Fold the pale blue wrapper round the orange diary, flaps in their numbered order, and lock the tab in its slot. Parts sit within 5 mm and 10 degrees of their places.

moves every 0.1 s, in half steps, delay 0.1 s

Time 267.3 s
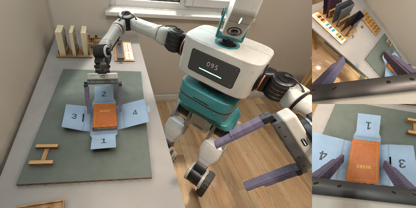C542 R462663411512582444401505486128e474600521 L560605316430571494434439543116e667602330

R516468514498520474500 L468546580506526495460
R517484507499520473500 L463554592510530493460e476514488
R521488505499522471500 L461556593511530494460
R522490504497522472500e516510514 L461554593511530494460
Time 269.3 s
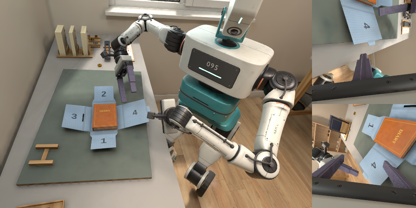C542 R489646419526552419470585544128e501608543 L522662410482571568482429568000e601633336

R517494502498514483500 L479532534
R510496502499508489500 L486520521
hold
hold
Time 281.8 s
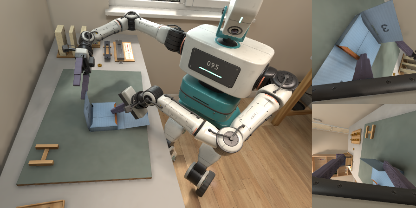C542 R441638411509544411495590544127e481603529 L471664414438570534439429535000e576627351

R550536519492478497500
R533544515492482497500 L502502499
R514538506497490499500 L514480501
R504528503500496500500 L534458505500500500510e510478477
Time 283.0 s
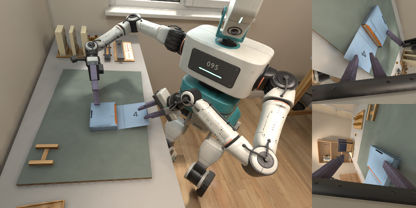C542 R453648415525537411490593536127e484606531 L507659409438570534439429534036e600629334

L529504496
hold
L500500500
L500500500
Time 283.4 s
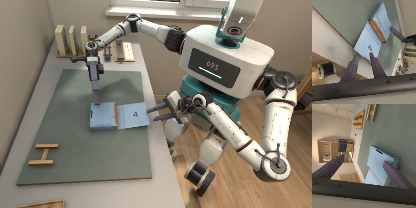C542 R453648415525537411490593536127e484606531 L515660408438570534439429534036e607630332

L500504500
R500506500 L496528500
R500508500 L488548499499498498500
R499508498 L482538496
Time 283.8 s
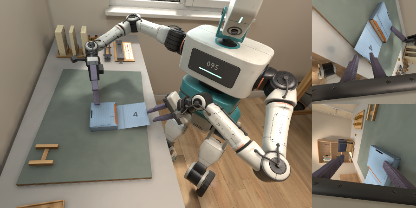C542 R453648415525537411490593536127e484606531 L515662408438571535438429535036e608631332

L478510496
L479478495e482480496
L481452494
R500508500 L471436493
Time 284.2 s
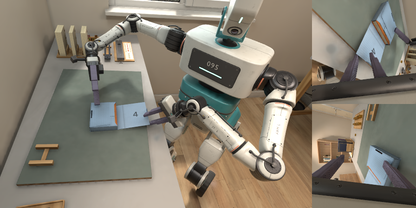C542 R453648415525537411490593536126e483606531 L511665407438571534438430534036e605632333

L457432491
L447434489
L440438489
L432444486
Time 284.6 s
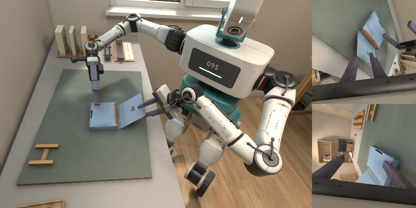C542 R453648415525537411490593536126e483606531 L502650405439571534437430534036e597623333

L425452485e450458517
L420462486
L420472486
L422486485
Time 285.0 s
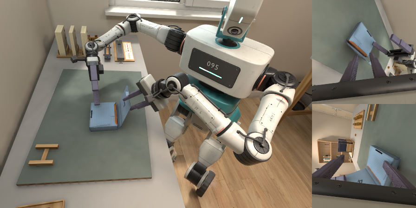C542 R453648415525537411490593536126e483606531 L486640403439572534437430534036e585614338

L425498485
L428512488
L431522489
L440532489
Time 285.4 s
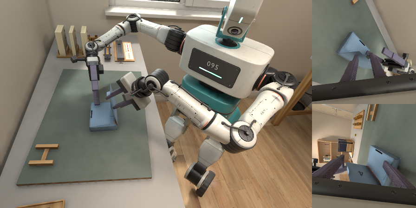C542 R453648415525537411490593536126e483606531 L470639400439571534437430534036e576612345

R500506500 L450538490
R500496500 L455544492
R498486501 L461544494
R494484514 L475530495
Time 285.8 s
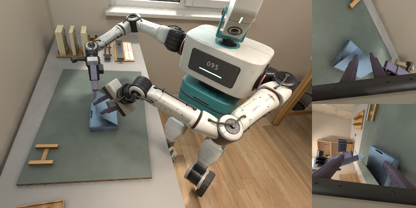C542 R453648415525537411490593536127e484606531 L458647398439571534437430534036e569614353

R490490528 L492514497
R485496535 L497508499
R474498536 L497510499500500500500
R446500522 L496514500
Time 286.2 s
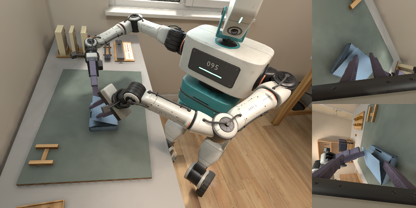C542 R451645420525538411490593536128e486606533 L455651397438571534438430534036e568616356

R422502498501500497500 L496516500
R434508465504502491500 L495518498
R459516440506506486500 L496516497
R487520423507510478500
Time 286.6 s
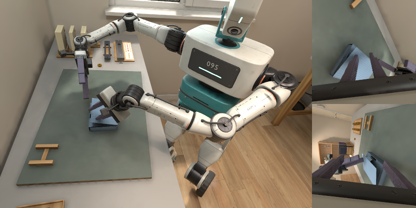C542 R437646420526538411493593537128e478602525 L453654397438571534438430534036e567617357

R501520416508512476500
R506520413509512475500
R507520419508512476500
R511512451503508485500 L500502500
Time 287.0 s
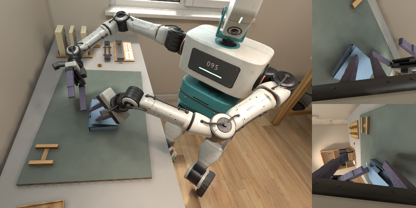C542 R436650402526538411512590542128e468598512 L453655397438571534438430534036e567618357

R514504488
R518500504
R518498504
hold
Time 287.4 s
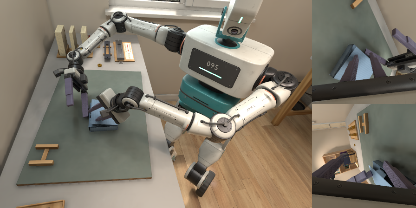C542 R439652396526537411520588543128e467598509 L453655397438571534438430534036e567618357

hold
R503500501
hold
hold
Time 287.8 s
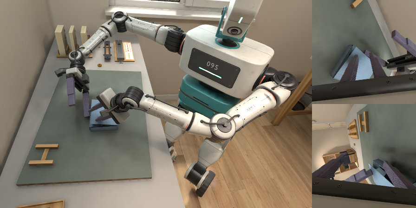C542 R440652396525537411520588543128e467598510 L453656397438571534438430534036e567618357

R497494504 L503498501
R492488506502500499500 L503498501501500502500
R493484504
R500484500
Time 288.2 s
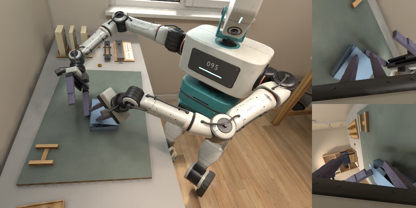C542 R440650397525538411520588543128e468598511 L454655397438571534438429534036e568618357

R508490503
R513498502 L500502500
R510500502 L500504500
L500508500
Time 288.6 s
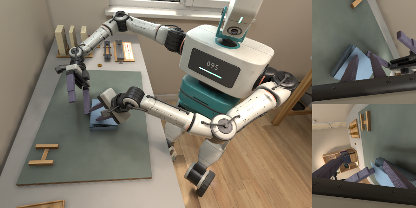C542 R441648398525538411520588543128e469598513 L454655397438571534438429534036e568618357

L500510500
L500510500
R497500499 L500510500
R493500499 L500510500
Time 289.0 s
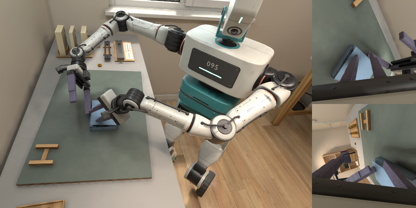C542 R441648398525538411520588543128e469598513 L454657397438571534438429534036e568619357

R485496497 L500512500e501496497
R477492499 L503512501e501500497
R474486520 L502512499
R475480543 L502514499
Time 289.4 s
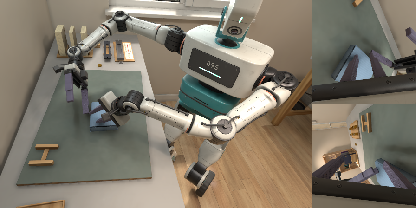C542 R438647397526538411520588543128e468597511 L454659397438570534438429534036e568619357

R474478554
R473480552 L500510500
R478482541 L500502500
R485486531 L500492500
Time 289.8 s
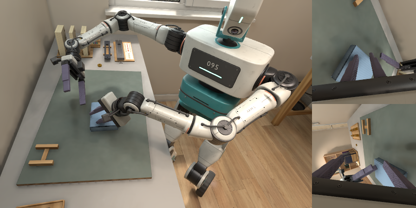C542 R433643408525538411520588543128e471598516 L454660397437570534439429534035e569620357

R492494515 L500484500
L501480502
R500500500 L501486502
hold
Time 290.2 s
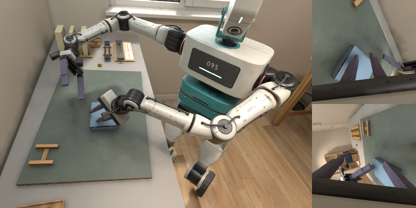C542 R431641412525538411520588543128e471599517 L454657397438571534438429534036e568619357

hold
hold
L507486496500500500506
L518470491500500500522
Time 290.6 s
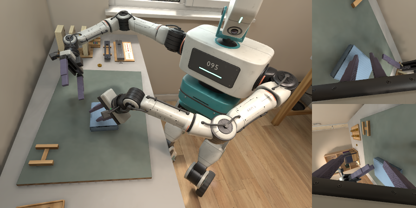C542 R431641412526538411520588543128e471599517 L454656397438571534438429534036e568618357

L529452482
L540440477500500500540
L548434475502500499540e530470455
L548434475502502499529
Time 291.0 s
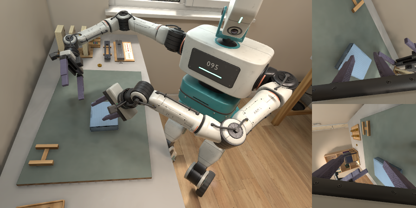C542 R431641412526538411520588543128e471599517 L461645393438570534438429534072e572615350

L541444479
L528460485
L514480493
hold
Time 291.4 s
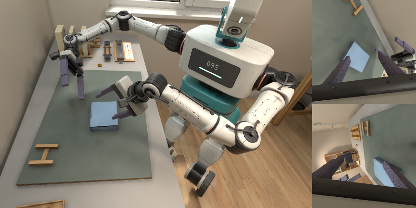C542 R431641412526538411520588543128e471599517 L469634389438570535438429534090e578610342

hold
hold
L500500500
hold
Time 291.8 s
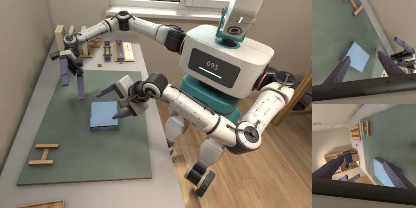C542 R431641412526538411520588543128e471599517 L469634389438571535438429534090e578610342

hold
hold
hold
hold
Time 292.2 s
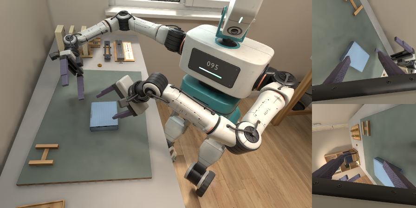C542 R431641412526538411520588543128e471599517 L469634389438571535438429534090e579610342

done
